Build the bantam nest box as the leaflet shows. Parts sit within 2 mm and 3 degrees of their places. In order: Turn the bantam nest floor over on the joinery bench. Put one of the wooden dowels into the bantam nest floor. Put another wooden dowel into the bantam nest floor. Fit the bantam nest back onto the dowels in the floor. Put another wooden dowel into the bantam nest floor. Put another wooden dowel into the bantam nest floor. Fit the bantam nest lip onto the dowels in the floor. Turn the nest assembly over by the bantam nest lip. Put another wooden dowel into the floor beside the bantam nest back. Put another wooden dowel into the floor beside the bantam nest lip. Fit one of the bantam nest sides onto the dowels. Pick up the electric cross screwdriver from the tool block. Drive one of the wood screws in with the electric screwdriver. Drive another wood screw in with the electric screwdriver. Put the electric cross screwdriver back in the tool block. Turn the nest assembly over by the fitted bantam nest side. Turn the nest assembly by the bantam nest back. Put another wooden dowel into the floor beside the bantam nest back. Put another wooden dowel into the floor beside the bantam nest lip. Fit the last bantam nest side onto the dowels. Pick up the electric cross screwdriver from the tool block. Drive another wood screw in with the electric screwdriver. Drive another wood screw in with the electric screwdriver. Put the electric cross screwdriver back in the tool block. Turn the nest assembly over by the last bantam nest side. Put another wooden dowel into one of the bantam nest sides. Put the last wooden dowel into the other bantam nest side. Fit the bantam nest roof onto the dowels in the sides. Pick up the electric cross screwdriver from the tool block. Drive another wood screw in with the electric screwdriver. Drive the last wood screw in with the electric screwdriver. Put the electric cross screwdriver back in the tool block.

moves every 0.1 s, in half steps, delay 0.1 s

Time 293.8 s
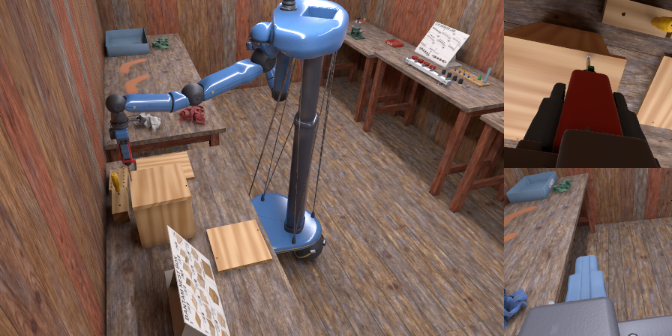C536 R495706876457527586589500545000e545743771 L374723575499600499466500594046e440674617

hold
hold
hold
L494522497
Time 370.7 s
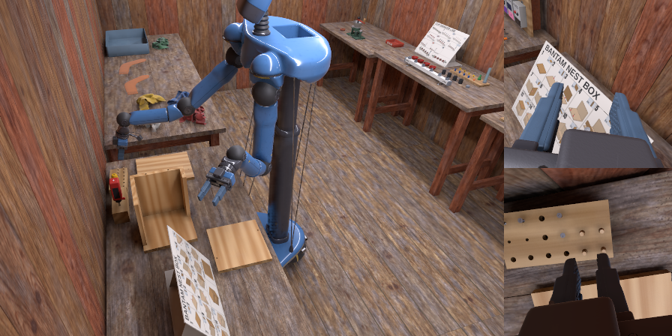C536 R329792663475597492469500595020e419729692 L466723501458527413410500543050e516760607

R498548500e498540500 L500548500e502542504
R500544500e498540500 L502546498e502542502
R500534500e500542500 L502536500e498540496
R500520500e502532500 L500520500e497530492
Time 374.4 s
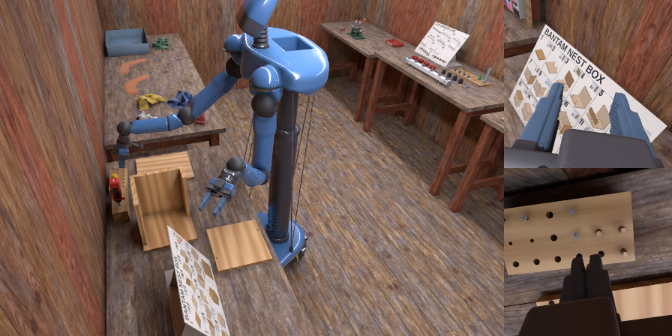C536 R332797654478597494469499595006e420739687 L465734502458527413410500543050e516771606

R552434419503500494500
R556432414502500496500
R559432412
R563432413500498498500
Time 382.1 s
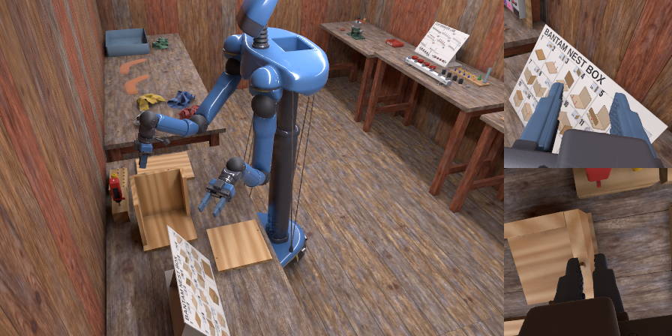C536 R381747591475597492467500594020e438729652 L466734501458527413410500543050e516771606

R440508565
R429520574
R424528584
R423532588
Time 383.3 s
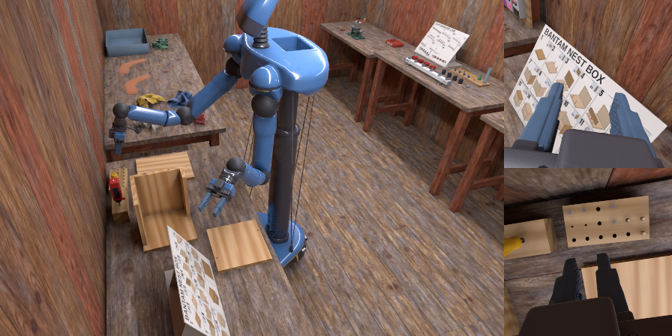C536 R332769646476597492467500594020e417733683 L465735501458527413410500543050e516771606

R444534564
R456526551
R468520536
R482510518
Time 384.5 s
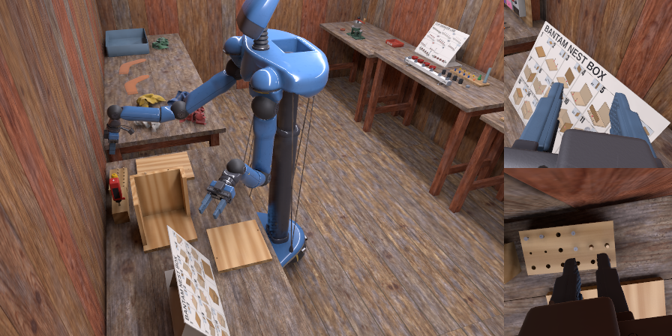C536 R321781659475597492467500594020e411733689 L465739501458527413410500543050e516776607

R500548500e500540500 L500550500e503540506
R500542500e500540500 L500542500e502540502
R500540500e500540500 L502540500e500540500
R502538500e500540500 L502538500e500540500
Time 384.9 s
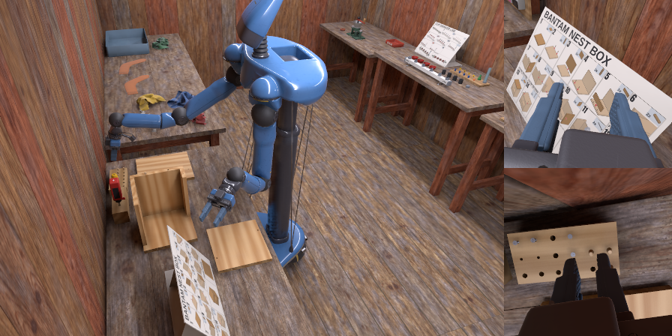C536 R321791659475597492467500594020e411742689 L465749501458527413410500543050e517785608

R502538500e500540500 L500540500e500540500
R500538500e500538500 L500538500e500540500
R500538500e500538500 L500538502e500540500
R500536500e500538500 L500536502e498540498
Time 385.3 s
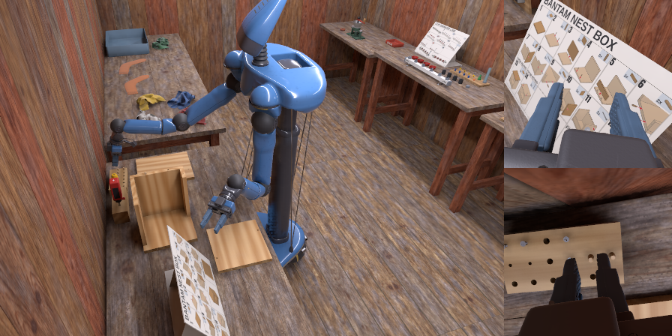C536 R321800659476597492467500594020e411751689 L465758501458527413410500543050e517794608

R500530500e498538500 L500530500e497540492
R500516500e498526500 L502514500e495528489
L502502500
hold
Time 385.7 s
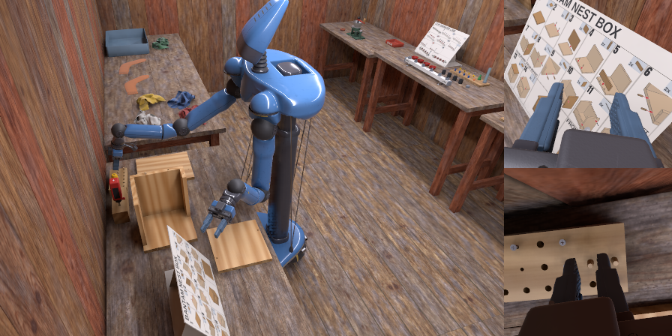C536 R321804659476597492467500594020e411756689 L465762501458527413410500543050e516799606

hold
L500502500
hold
R500512500
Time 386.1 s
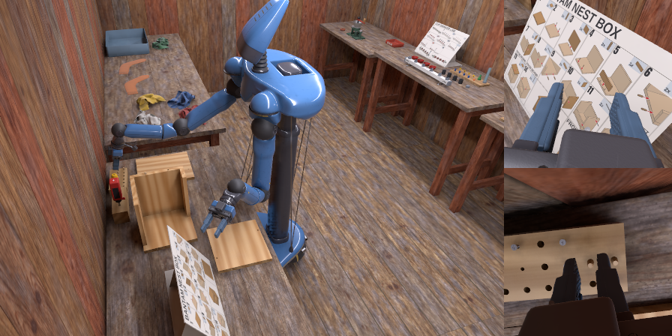C536 R321804659475597492467500594020e411756689 L465762501458527413410500543050e516799606

R500528500498502500500
R502536502
R500532502
R500520500
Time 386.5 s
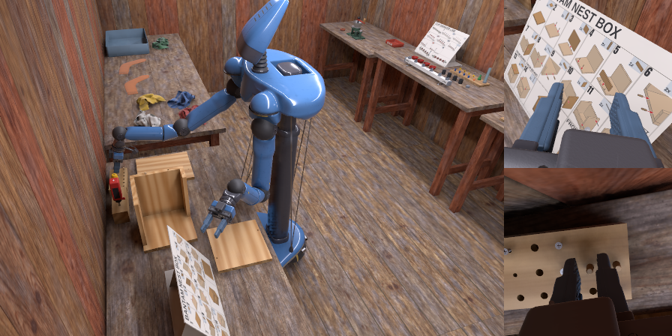C536 R321810659476597491468501595020e411757689 L465762501458527413410500543050e516799606

hold
R502502500
R502500500500500500480
hold
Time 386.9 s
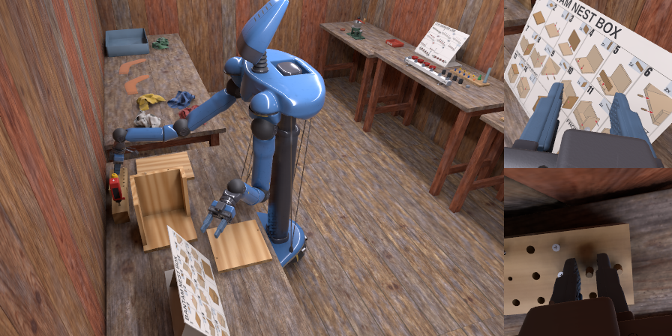C536 R321811659476597491468500595020e411757689 L465762501458527413410500543050e516799606

hold
hold
hold
hold
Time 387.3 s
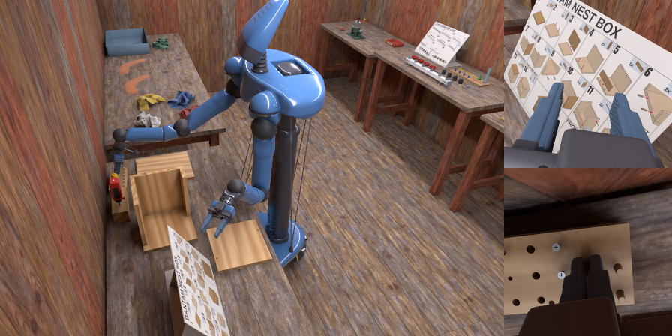C536 R321811659476597491468500595006e411757689 L465762501458527413410500543050e516799606

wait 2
R500486500
R500474500
R500468500
R500472500
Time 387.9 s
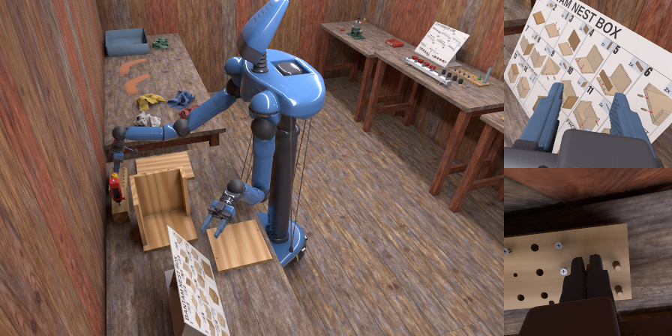C536 R321807659476597491468500595006e411757689 L465762501458527413410500543050e516799606

R500482500
hold
hold
hold
R500498500 L500496500
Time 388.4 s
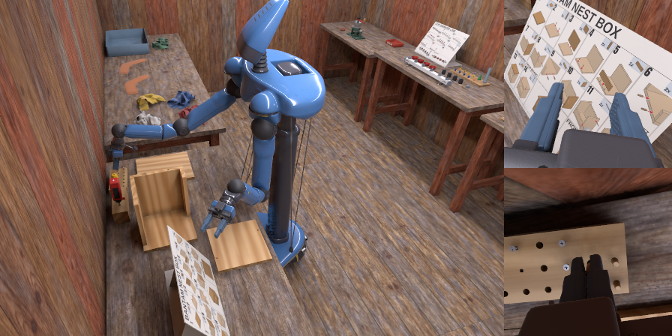C536 R321805659476597491468500595006e411756689 L465763501458527413410500543050e516799606

R500490500e500490500 L500490500e500490500
R500482500e500480500 L500482500e502480502
R500472500e500470500 L502474500e502472502
R502464500e500464500 L502466500e500464502
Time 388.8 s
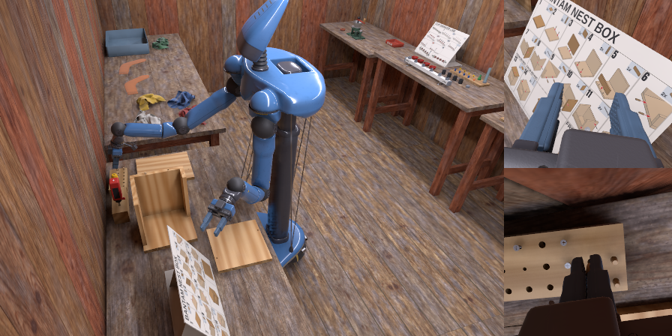C536 R321801659476597491468500595006e411752689 L465759501458527413410500543050e516796606

R502456500e500458500 L502456500e500458500
R502450500e500456500 L500450500e498456496
R500446500e498456500 L500446502e495458491
R500454500e498458500 L500452502e497460494
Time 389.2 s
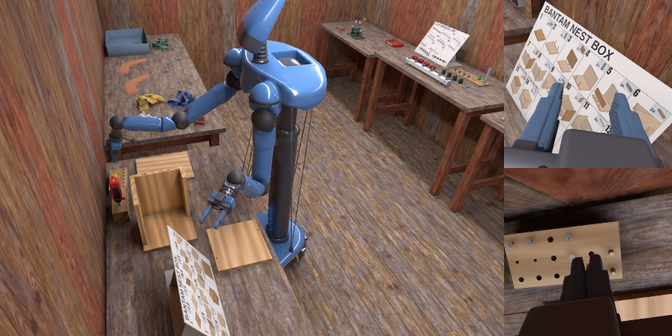C536 R321790659476597491468500595006e411743689 L465748501458527413410500543050e516786605

R500460500e500460500 L500458500e500460500
R500460502e500458500 L500460500e500460502
R500458502e500458500 L500460500e500460500
R500460500e500460500 L502462500e502460502
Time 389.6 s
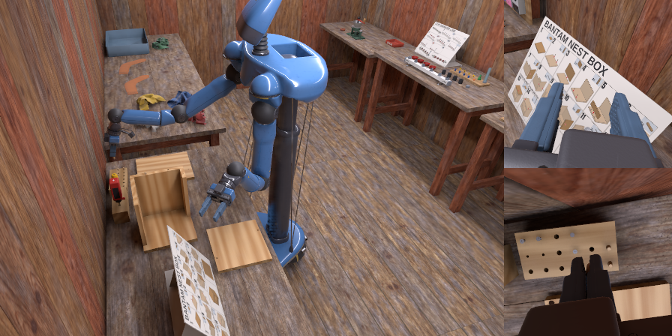C536 R321781659476597491468500595006e411734689 L465738501458527413410500543050e516777605

R500458500e500458500 L502460500e500460500
R500460500e500460500 L500460500e500460500
R500460500e500460500 L500458500e500460500
R502460500e500460500 L500460500e500460502
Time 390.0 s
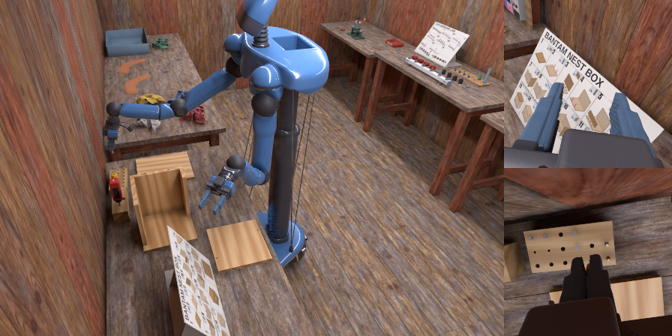C536 R321772659476597491468500595006e411725689 L465729501458527413410500543050e516768605

R502458500e500458500 L500460500e500460500
R500462500e500458500 L500462500e502460502
R500460500e500458500 L502460500e500460502
R500458500e500460500 L502460500e500460500
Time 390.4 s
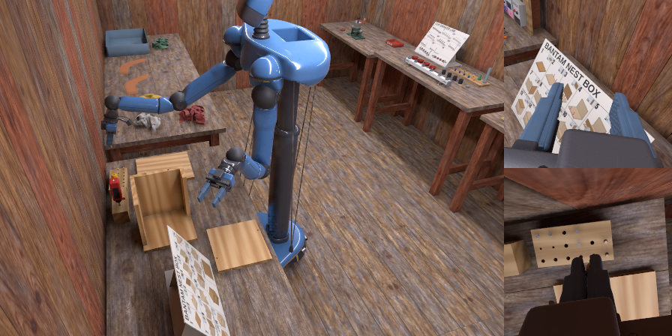C536 R321763659476597491468500595006e411716689 L465721501458527413410500543050e516759605

R500460500e500460500 L500458500e500460500
R500460500e500458500 L500458500e500460500
R500458500e500458500 L500458502e500460500
R502458500e500460500 L500460502e500460500
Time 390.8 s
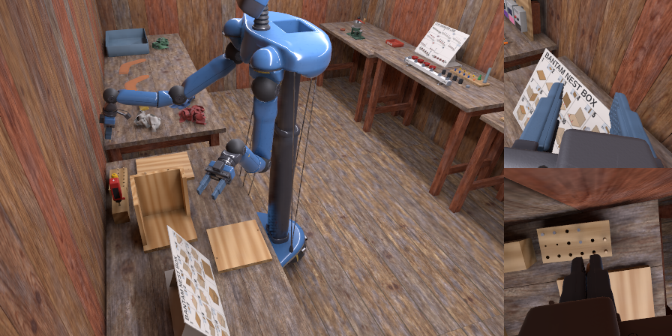C536 R321754659476597491468500595006e411706689 L465711501458527413410500543050e516750605

R502460500e500460500 L500460500e500460500
R500458500e500458500 L502458500e500460500
R500462500e500458500 L502460500e502460502
R500468500e500460500 L500468500e503460508
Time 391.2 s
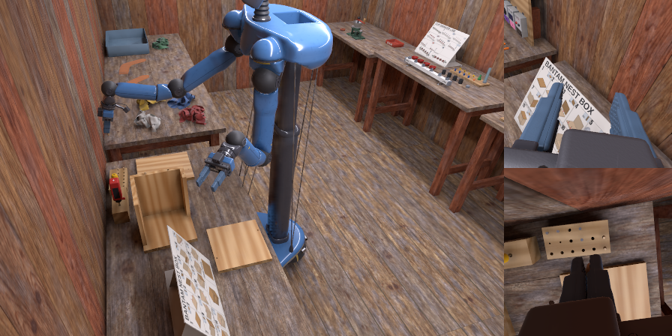C536 R321745659476597491468500595006e411697689 L465702501458527413410500543050e516741605

R502478500e500468500 L500480500e505468509
R502488500e500484500 L500488500e502482504
hold
R500498500
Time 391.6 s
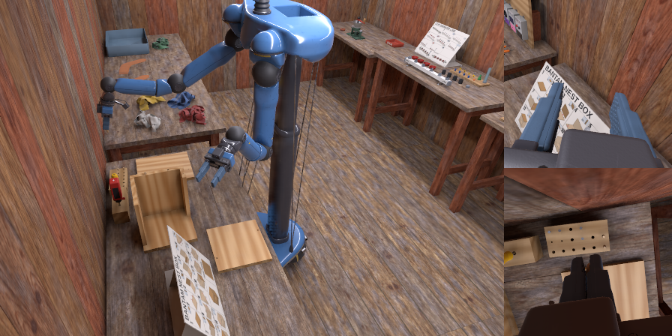C536 R321742659476597491468501595006e411693689 L465700501458527413410500543050e516736607

hold
hold
hold
R524494483
